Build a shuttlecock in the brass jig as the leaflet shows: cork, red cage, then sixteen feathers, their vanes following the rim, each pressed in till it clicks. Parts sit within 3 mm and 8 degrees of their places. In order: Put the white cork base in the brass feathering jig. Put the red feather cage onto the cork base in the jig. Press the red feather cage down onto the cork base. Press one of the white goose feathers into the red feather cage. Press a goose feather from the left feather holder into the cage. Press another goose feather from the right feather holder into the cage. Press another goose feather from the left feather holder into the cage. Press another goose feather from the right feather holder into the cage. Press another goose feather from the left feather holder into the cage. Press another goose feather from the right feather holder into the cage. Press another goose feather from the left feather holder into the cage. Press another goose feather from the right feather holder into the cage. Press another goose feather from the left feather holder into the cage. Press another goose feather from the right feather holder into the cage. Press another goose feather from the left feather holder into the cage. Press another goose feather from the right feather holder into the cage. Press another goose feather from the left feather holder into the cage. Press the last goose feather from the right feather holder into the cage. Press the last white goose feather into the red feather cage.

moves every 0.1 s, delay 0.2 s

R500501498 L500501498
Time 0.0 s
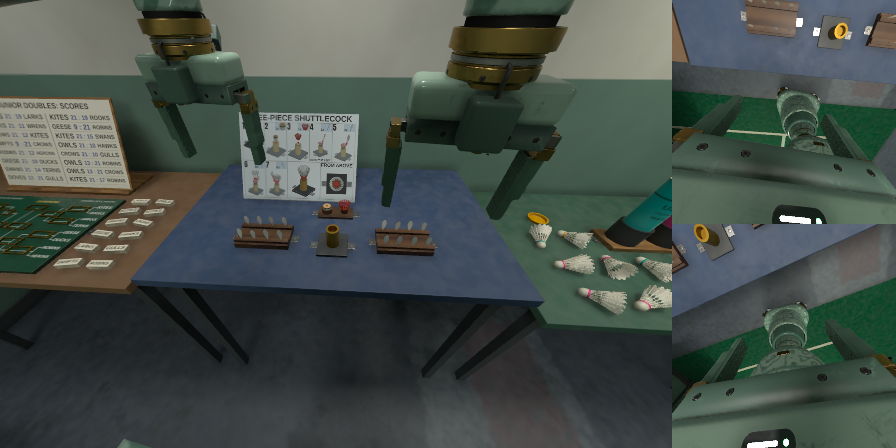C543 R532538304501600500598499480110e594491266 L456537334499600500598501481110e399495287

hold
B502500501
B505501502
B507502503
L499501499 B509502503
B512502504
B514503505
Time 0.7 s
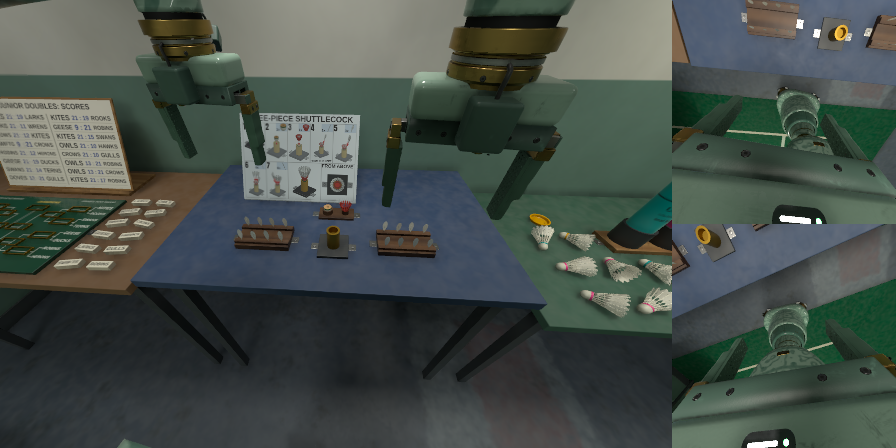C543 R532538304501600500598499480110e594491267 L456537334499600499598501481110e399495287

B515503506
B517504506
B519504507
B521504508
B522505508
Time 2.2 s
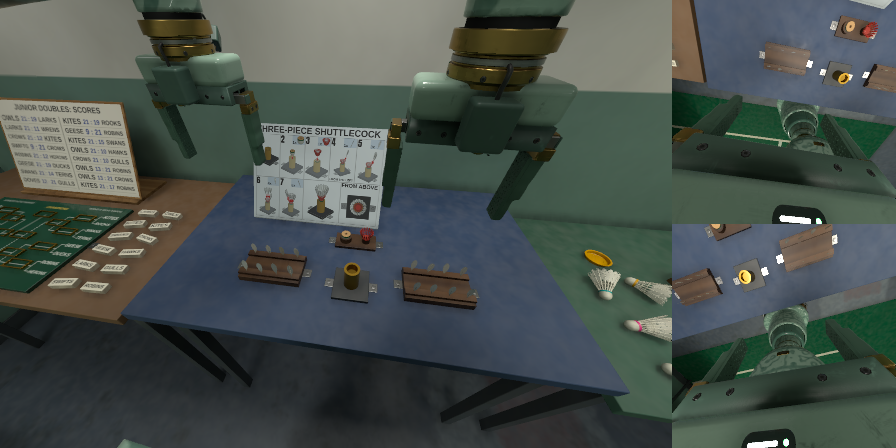C543 R532538304501600500598499480110e594491267 L456537334499600499598500481110e399495288

B522504508
B520504507
B518504507
B517504506
B515503506
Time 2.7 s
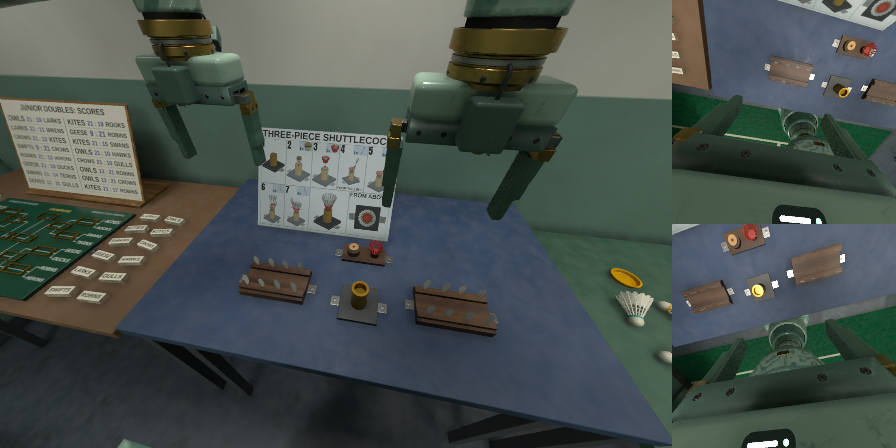C543 R532538304501600500598499480110e594491267 L456537334499600499598501481110e398495287

B513503505
B510502504
B508502503
B505501502
B504501501
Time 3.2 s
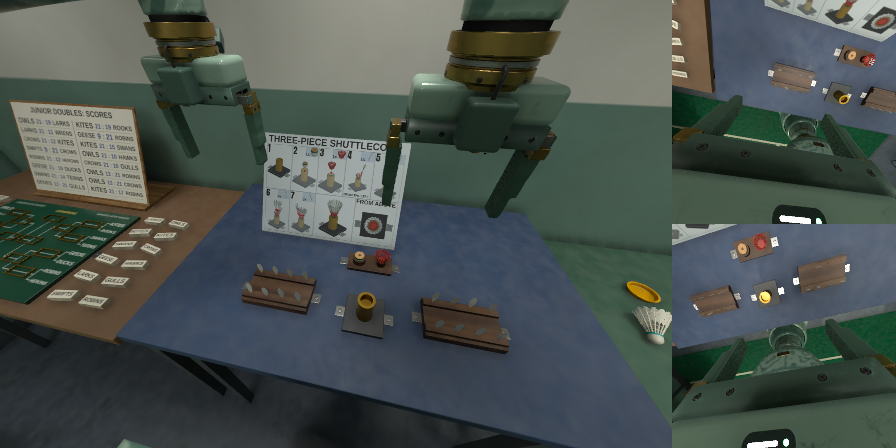C542 R532538307501600501598499480110e594492272 L457537337500600500598500481110e401496294

hold
hold
hold
hold
hold
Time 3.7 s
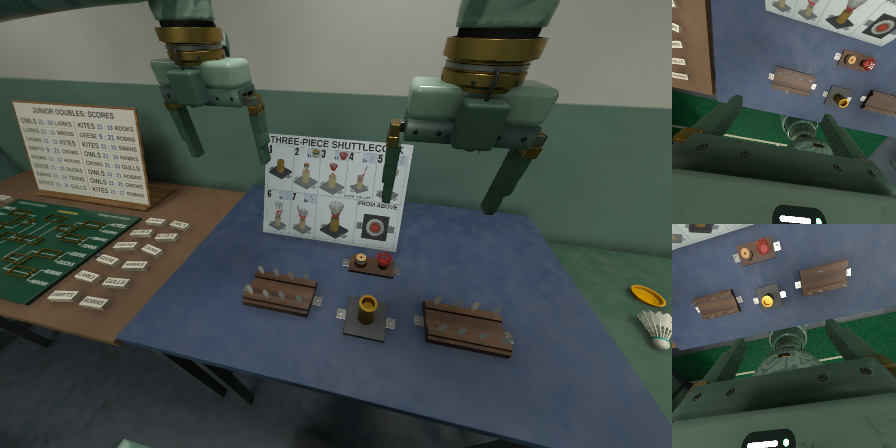C542 R532538309501600500598499480110e594492272 L457537338499600499598501481110e402496294

hold
hold
hold
R499500499
R497501499499500502500
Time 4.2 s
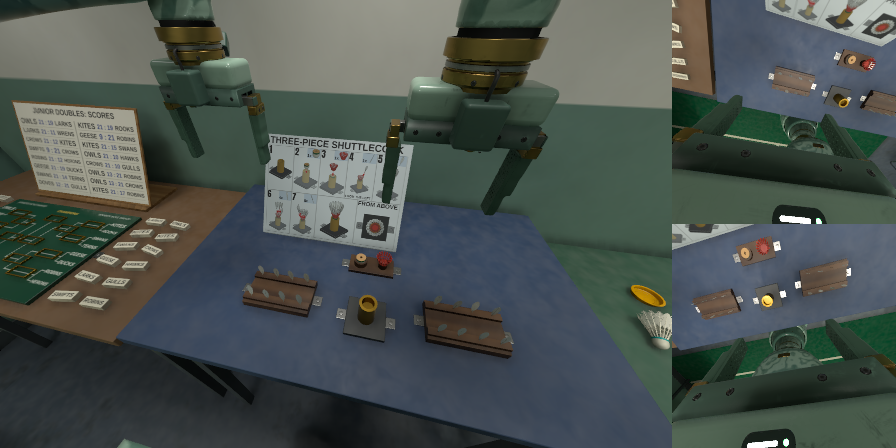C542 R532538309501600500598499480110e594492272 L457537338499600499598501481110e402496294

R494501498499501505500e502501500
R490501497498502507500e503501499
R486501496498503509500e502502500
R482501495496504511500e504504500
R479499494495505514500e505504500
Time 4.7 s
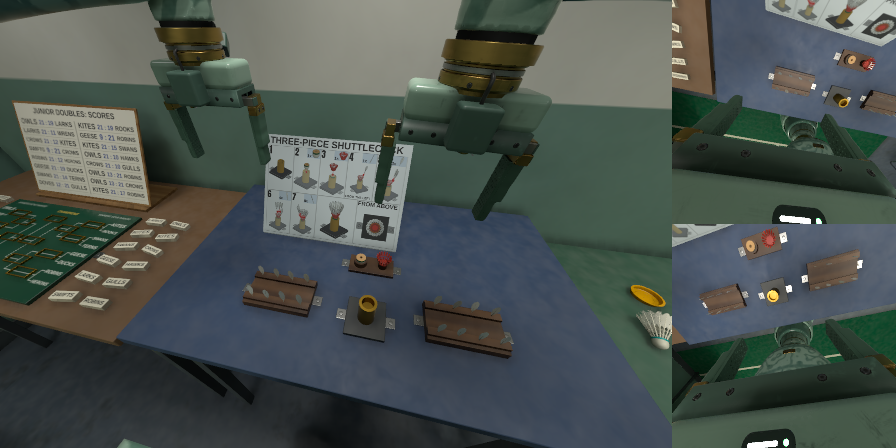C542 R528539308491600498597508478110e595493272 L457537338499600499598501481110e402496294

R476497493494506517500e507505500
R472495492493508520500e507506500
R468491491490511522500e508507500
R466486492488514524500e508508500
R465479495486516526500e509509500
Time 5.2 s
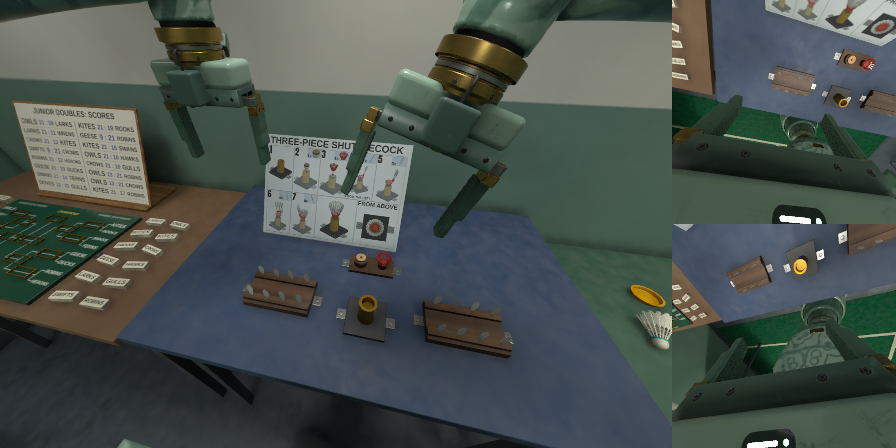C542 R514537304460591489587533463110e598496272 L457537338499600499598501481110e402496294

R465473497483518528500e509509500
R466466502479521529500e509509500
R470461508475524530500e511512500
R476456516472526531500e512512499
R484454525469528531500e512513499
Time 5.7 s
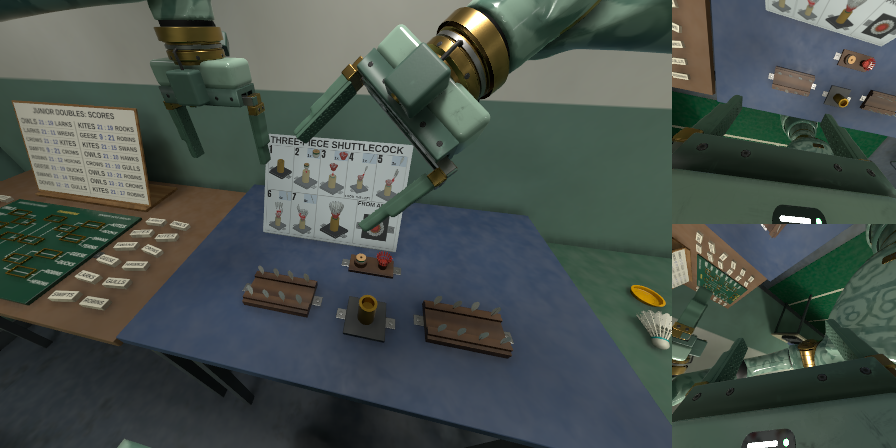C542 R496522304418556486545547424110e602500272 L457537338499600499598500481110e402496294

R494455535465530531500e512512498
R504460544461532531500e512512497
R515468552459533530500e513512496
R525480557457533529500e512513497
R535493560455533529500
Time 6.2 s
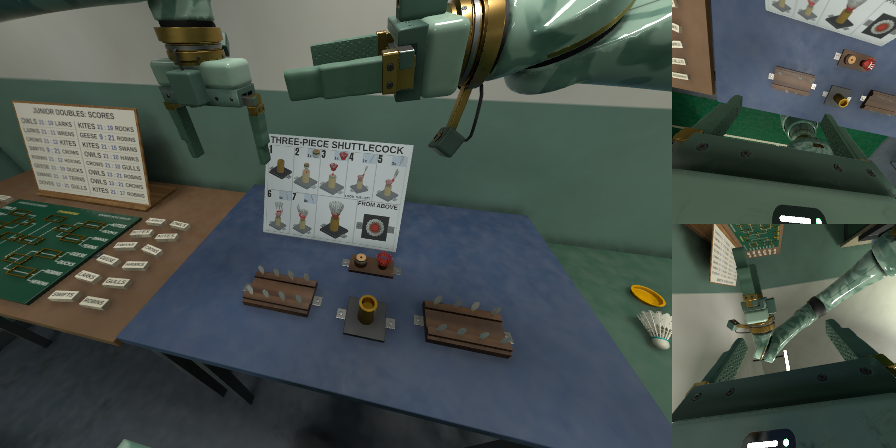C542 R494501324402506520480492402110e607505271 L457537338499600499598501481110e402496294

R544510559453533528500
R550526554452533526500e511514497
R553540545453534523500e511513496
R554553533453533520500e509513497
R554562521454532518500e509512496
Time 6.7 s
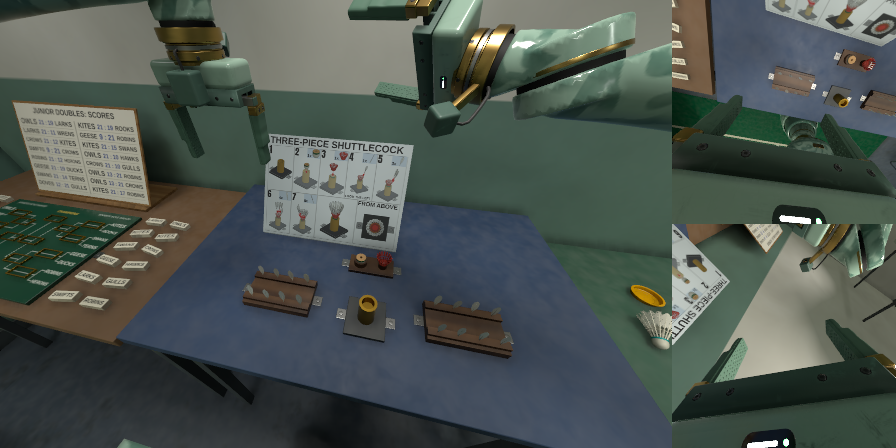C542 R517509353431504572461414467110e613511269 L457537338499600499598500481110e402496294

R551569507455531516500e508508495
R548570492456530513500e507507495
R544569480458529509500e505508497
R539564470460526506500e505508496
R534558462462524504500e506507497
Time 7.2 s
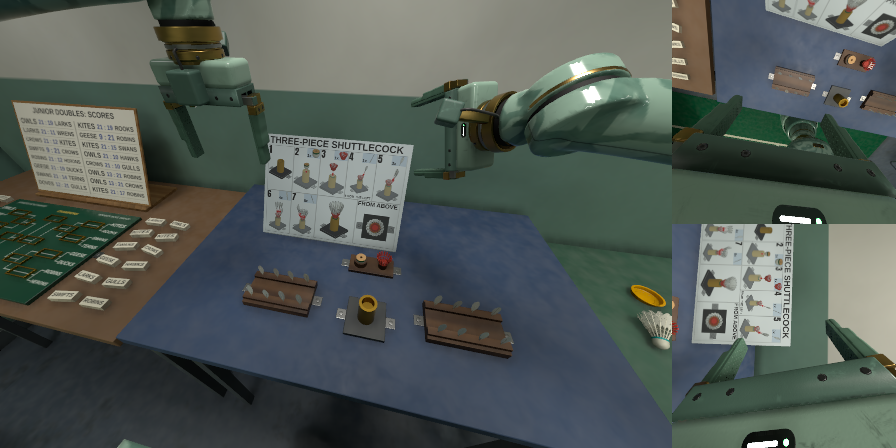C542 R543543355468554578493417555110e617517267 L457537338499600499598500481110e402496294

R530551457465521501500e505507497
R526543454468518499500e504505497
R523534454470516498500e504505497
R520527455473513497500e503505498
R517521459477511497500e503506498
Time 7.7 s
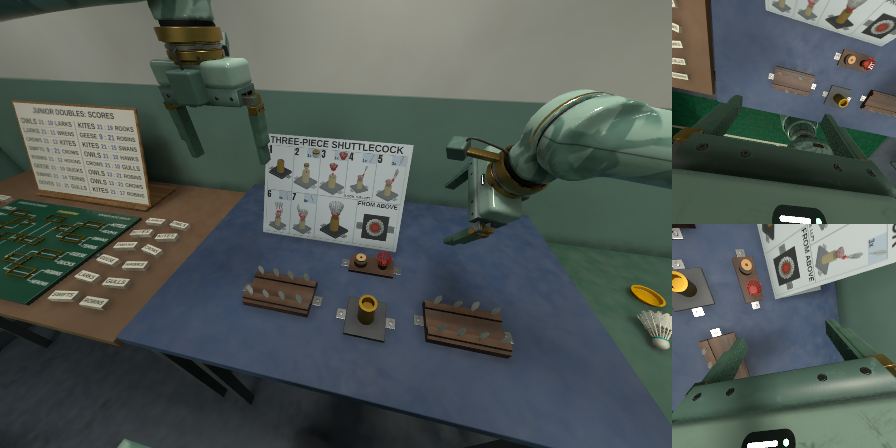C542 R559568333488591541523463590110e621521264 L457537338499600499598500481110e402496294

R514516464480509496500e502505499
R512512468483507496500e501501499
R510508472486505497500e501502499
R508505478488503497500e501501499
R506503484491502498500e500501500
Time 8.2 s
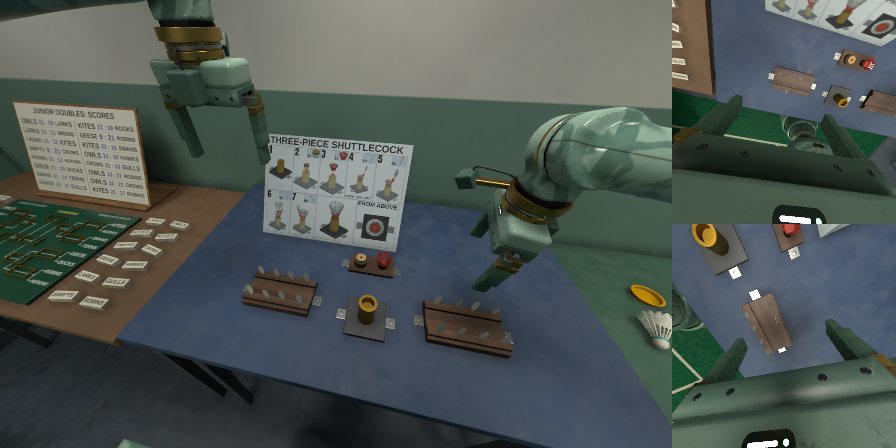C542 R566576315498600509537492593110e623523262 L457537338499600499598501481110e402496294

R503502489494501499500e500500500
R502501493497501499500e501503500
hold
hold
hold
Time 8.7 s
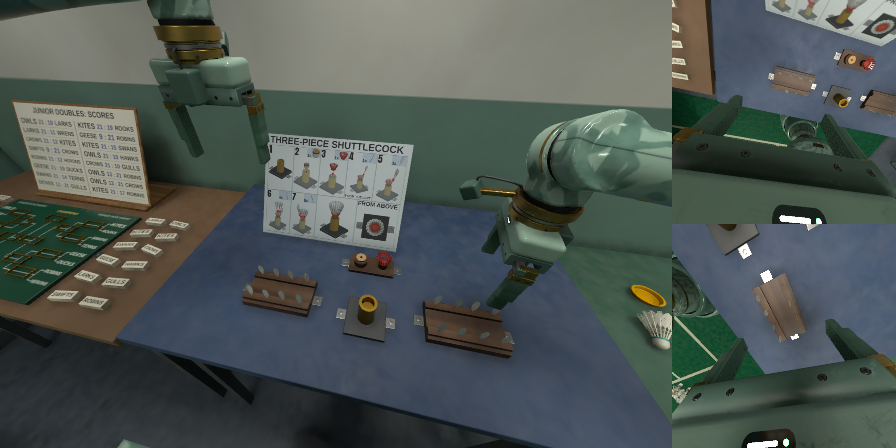C542 R568577310500600500539500592110e623523262 L457537338499600499598501481110e402495293

hold
hold
R500501504500500500460 L503502500500500500460
R501502509500500500460 L506505501500500500460
R502505519500500500465 L514513503500500500460
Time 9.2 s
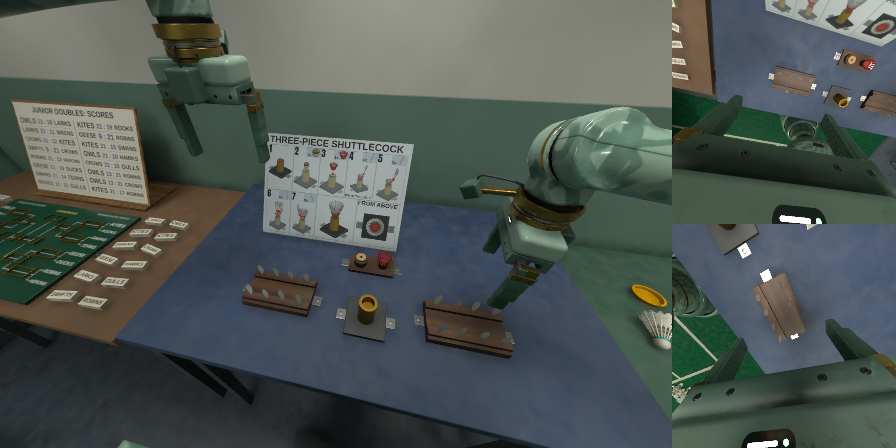C542 R568577310500600500539500592089e623523262 L458537338499600499598500481108e402496294

R503509530 L523520504500500500461
R505516538 L532528506
R505522540 L537534507
R504527532 L540537507
R503527522 L540537507
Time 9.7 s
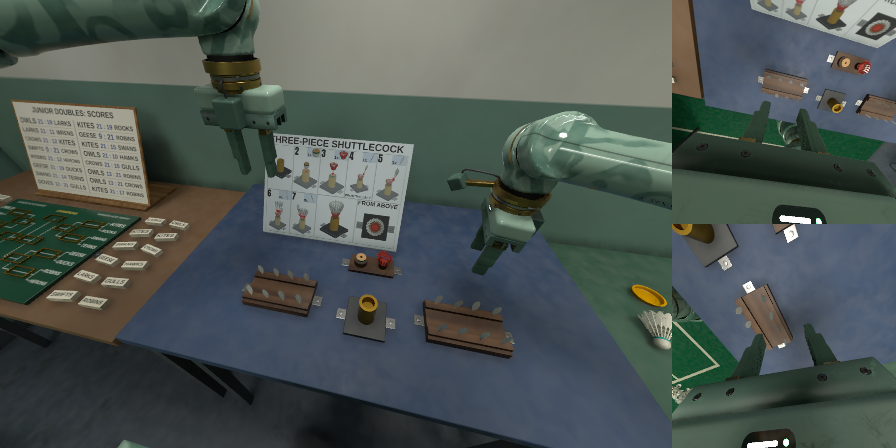C542 R570584326500600499539501592054e616528271 L471549341499600499598501481038e411499301

R502519511 L540537507
R500511504 L540538507
R500505501 L539539507501501498500
L538540507
L537541507
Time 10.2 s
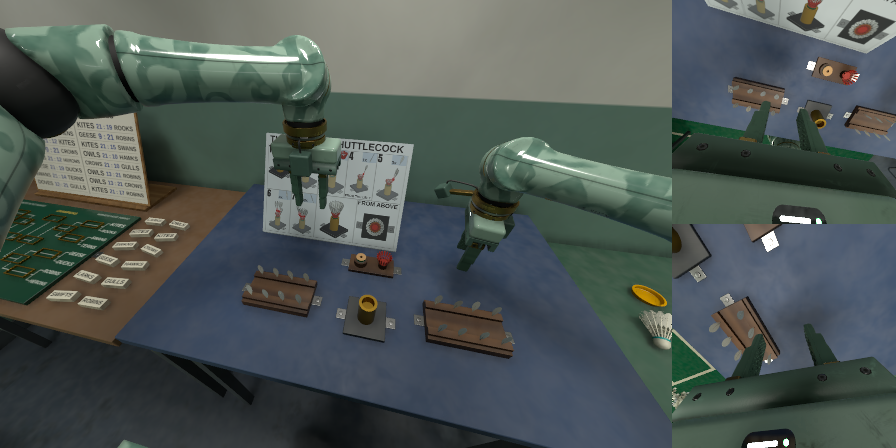C542 R571593332500600500539500592054e613534274 L492570345499600499598501481038e428508312

L537542507
L535543507
L532544506
L527543505
L521540505
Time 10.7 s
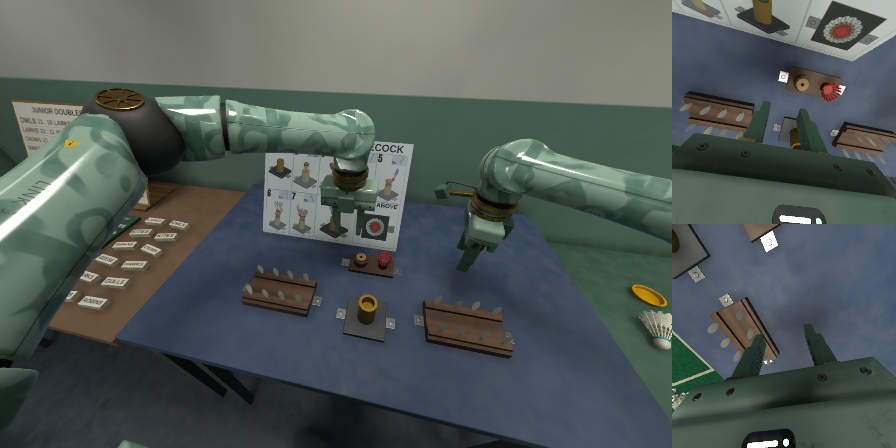C542 R571593332500600500539500592054e614534274 L510592348499600499598500480038e447523317

L514531503
L507521502
L502511501
L500504500
hold
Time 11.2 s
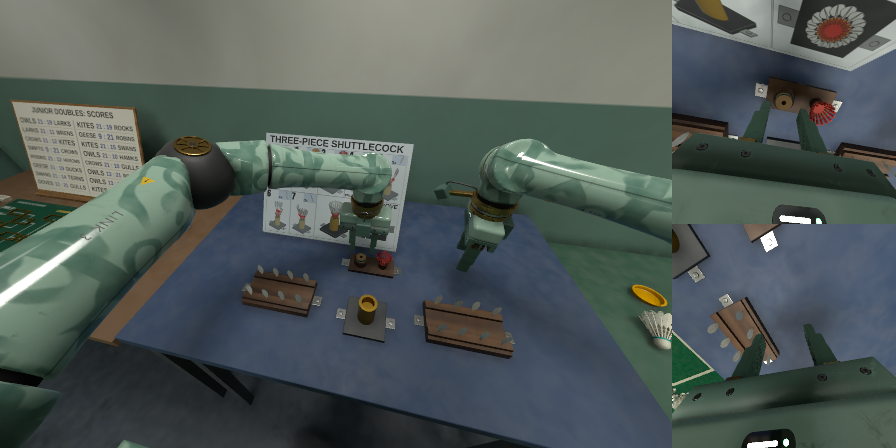C542 R571593332500600500539500592054e614534274 L517607350500600500598500480038e455533317

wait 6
R500499499
hold
hold
hold
L500502499
L499505499
L499510499
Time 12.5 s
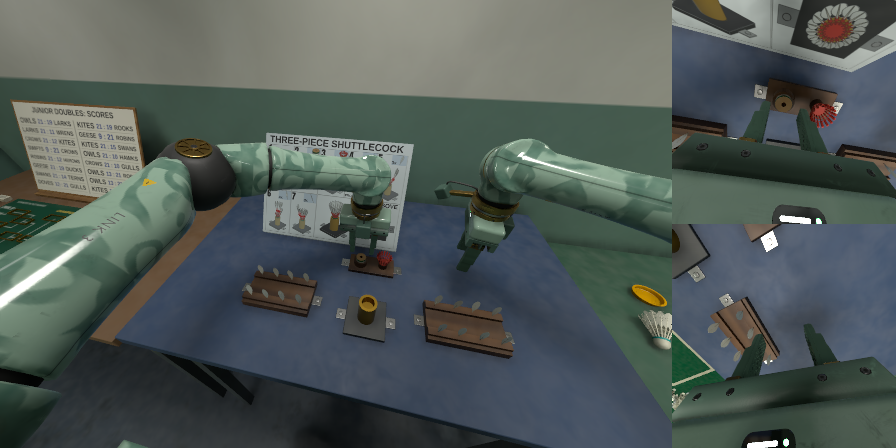C542 R571593332500600500539500592054e614534274 L517608350500600500598500480038e455533317

L499512499
L500512499
L500509500
L500505500
hold
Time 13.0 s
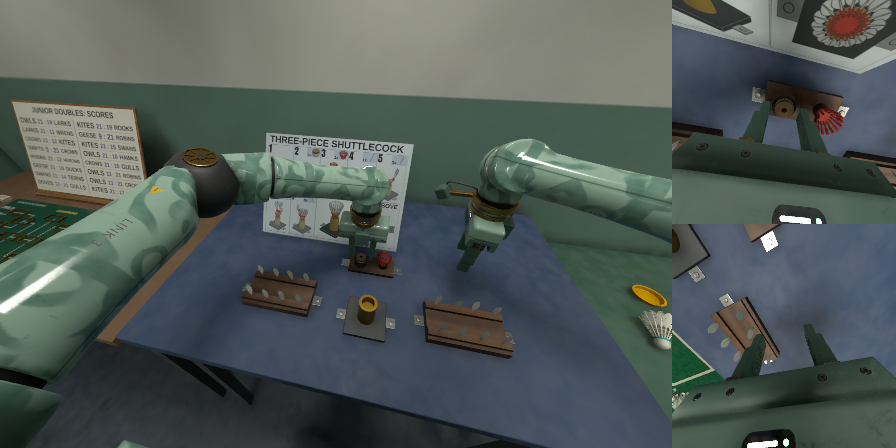C542 R571593332500600500539500592054e614534274 L517613350500600500598500480038e455537317

hold
L500500499500500500479
hold
hold
hold
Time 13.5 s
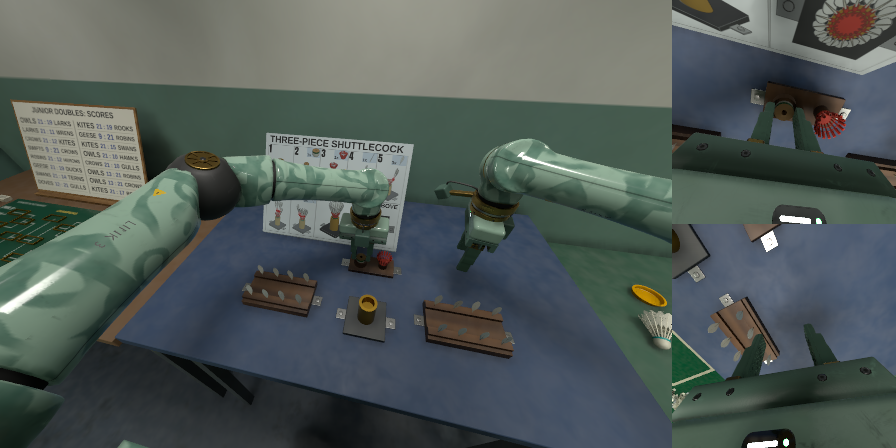C542 R571593332500600500539500592054e614534274 L517614350500600500598500480023e455537317

L499499500
L499497500
L500493499500500500494
L500487498e499489499
L500480496
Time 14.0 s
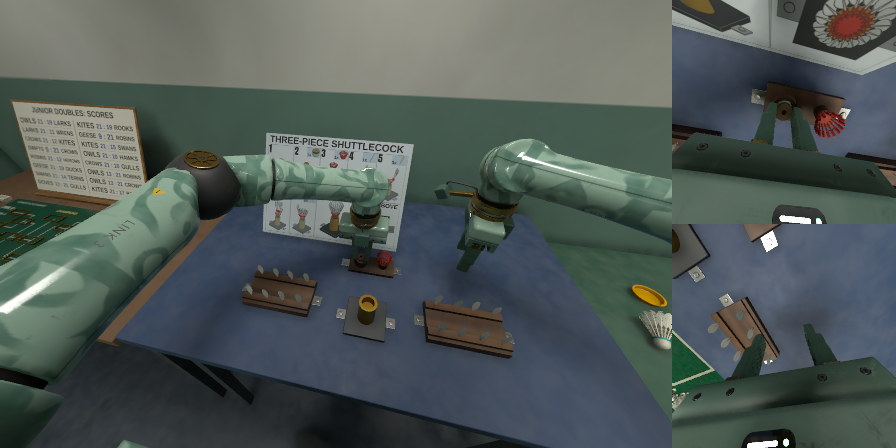C542 R571593332500600500539500592054e614534274 L517613350500600500598500480021e455537317

L499473489
R499499500 L499470479
R497499502 L499469467
R492500505 L499473456
R483502511 L499480449
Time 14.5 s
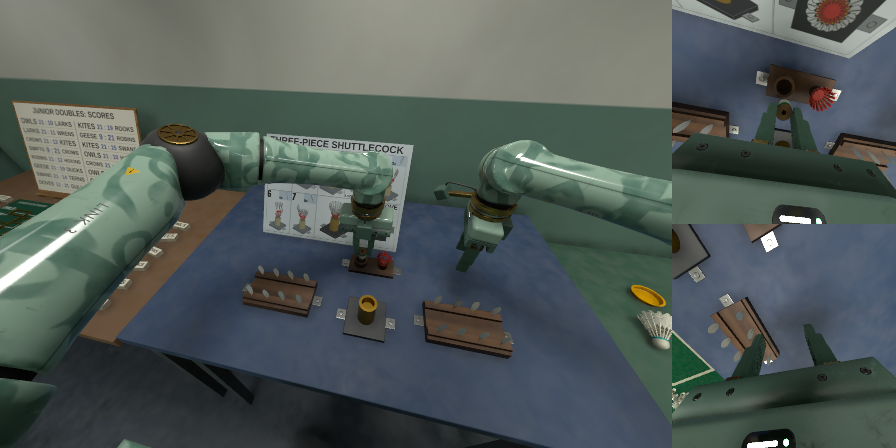C542 R570593333500600500539500592054e613535275 L517600342500600501598500480021e450526317

R473503518 L499488447
R462504522 L499496450
R455506522 L498503456
R451508519 L499506468
R450510516 L500507481
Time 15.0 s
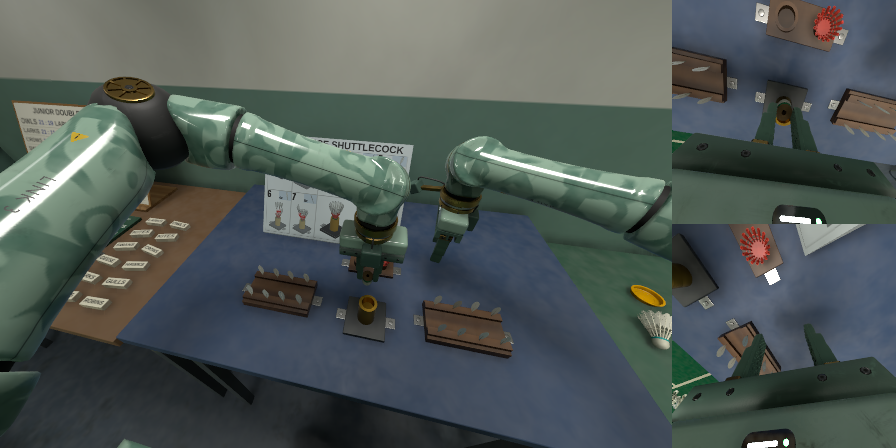C542 R555596342500600499539501592054e599536285 L516595317500600501598500480021e448516316

R455512512 L500505491
R464513508
R477511503 L500500499
R488508501
R495504500
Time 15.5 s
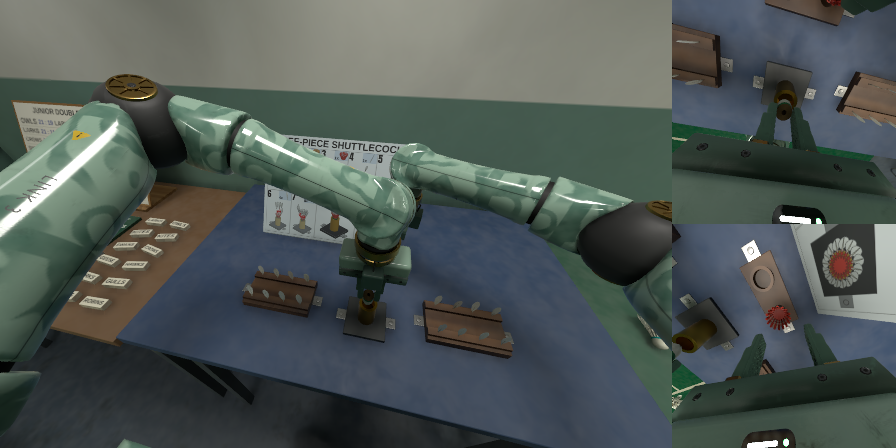C542 R534602348501600499539500592054e581540292 L517597312500600500598500480021e449516316

hold
hold
hold
hold
R500502499 L500501500
R500505499 L501503500
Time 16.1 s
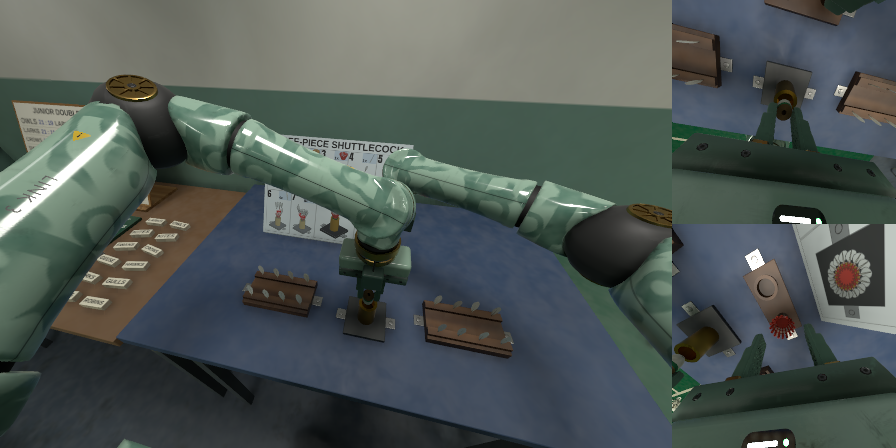C542 R533603348500600500539500592054e580541293 L517597312500600500598500480021e449517316

R500508498 L501505500
R499511498500500501500 L501508501
R499512498 L501510501
R500512499 L501511500
R500510499 L500511500
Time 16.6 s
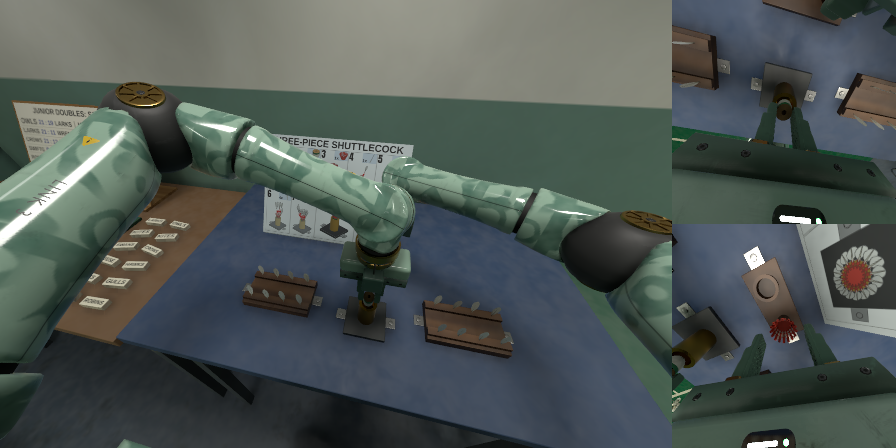C542 R533608347499600500539500592054e580544292 L517601312500600500598500480021e450519316

R499508499 L500509499
L500506500
R500502500 L500503500
hold
hold
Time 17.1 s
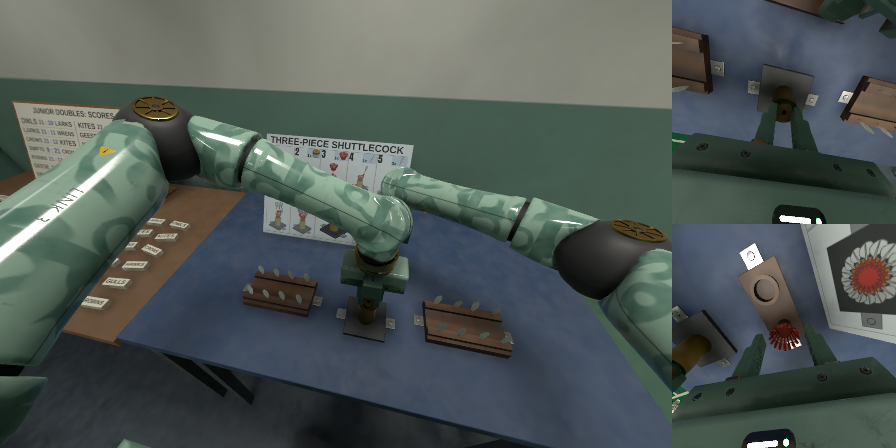C542 R533612347499600500539500592054e579546292 L517605312500600500598500480021e450522317

R500500500500500500476 L500502500500500500517
hold
hold
hold
L499500500
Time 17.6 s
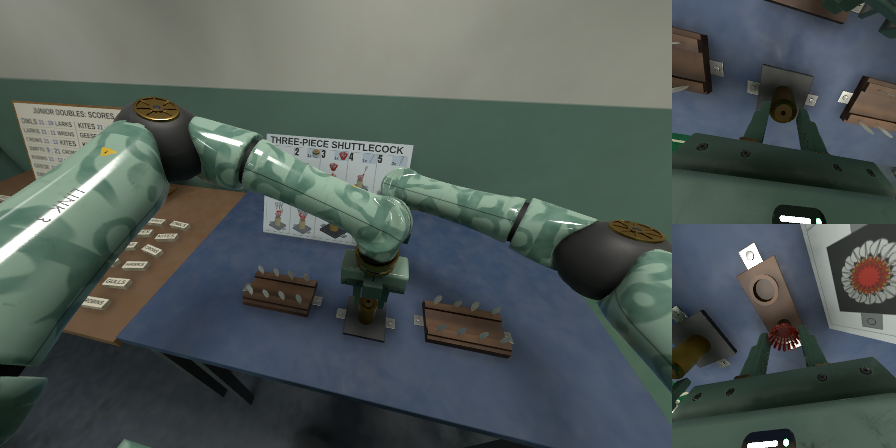C542 R533612347499600500539500592040e579546292 L517605312500600500598500480037e450522317

L499498500
L498495500500501500478
L497491500500504500500
L495488501500508500500
L489491504501513500500
L487491506501517499500
L486493507501519500500
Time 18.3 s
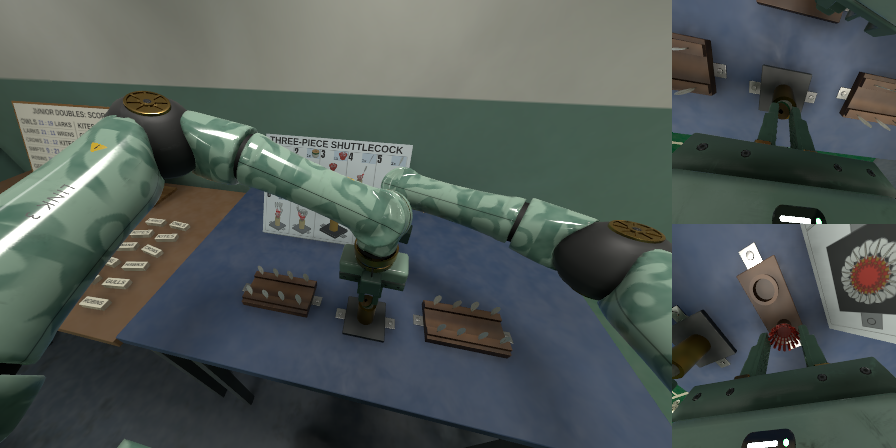C542 R532612347499600500539500592040e579546292 L516601313501600500596499472016e447520317

L486494507501519500500
L486495506501519499500
L486495506501519499500
L485496507501519499500
R500499499 L485496507501519499500
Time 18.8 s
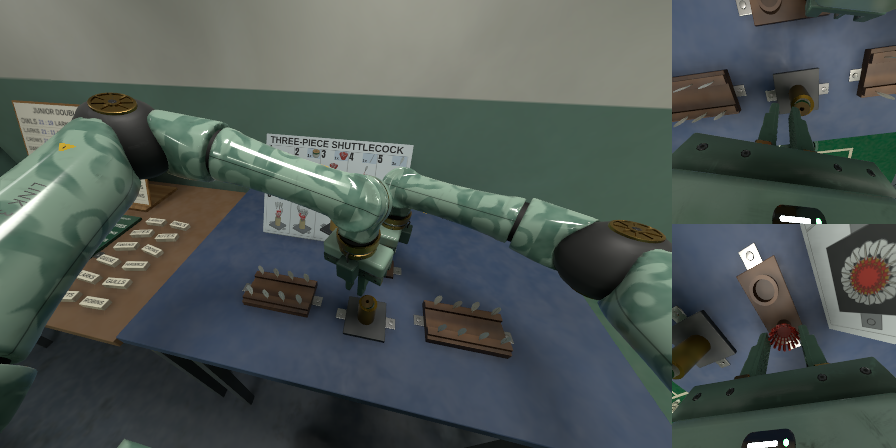C542 R533612347499600500539500592040e579546292 L509597316503600501581498442015e437522317

L486497508501519500500
R500497499 L486498507501519500500
R500493499 L486498507501519499500
R499488499 L485499507501519499500
R498481495 L485500507501519499500
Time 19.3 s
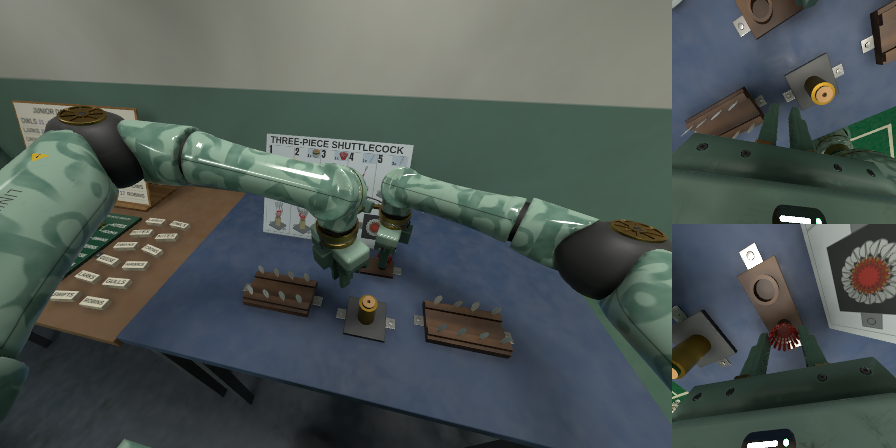C542 R533611347499600500539500592040e580545292 L501596320505600501556498417015e427525316

R496473489 L485500507501519499500
R491468478e511475498 L485501507501519499500
R487468468 L485502506501519500500
R483472459 L486503506501519500500
R482478454 L486504506501519499500
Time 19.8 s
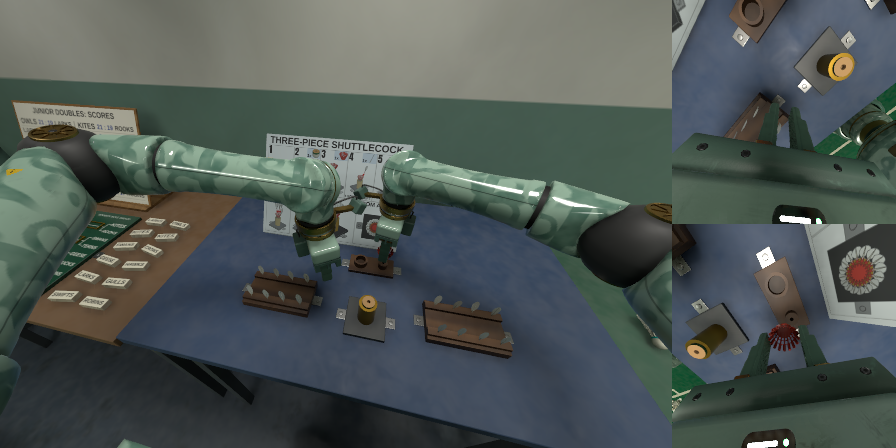C542 R530598340499600501539499592040e585535291 L493596324507600500523498403015e418530314

R481485452 L486505506502519499500
R481491454 L486507505502518499500
R484497462 L488508504501515499500
R488501472 L490508504500511500500
R493503484 L494506503500507500500
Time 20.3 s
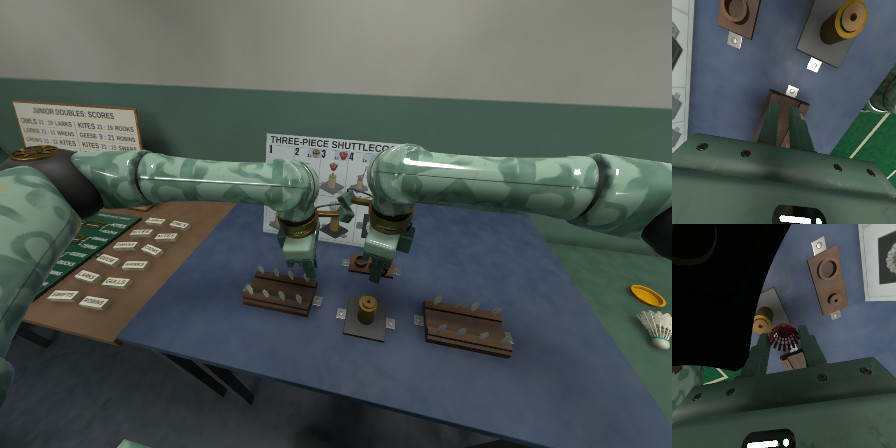C542 R520590318499600501539499592040e588527290 L486599327509600499489500401015e410536312

R497503493 L497504501
L499502500
hold
R500500499500500499500
hold
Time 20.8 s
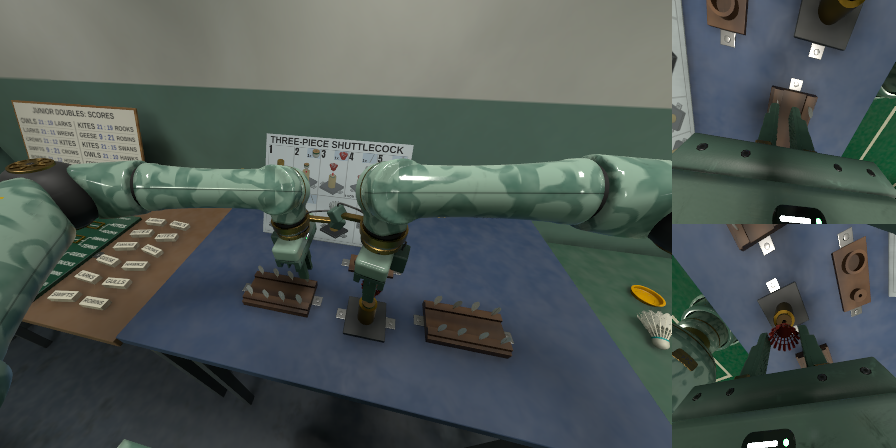C542 R518591312499600500539500592040e587526290 L483602328509600498480500402015e409538311

hold
hold
R500501500
R500504500
R500508499
R500511499
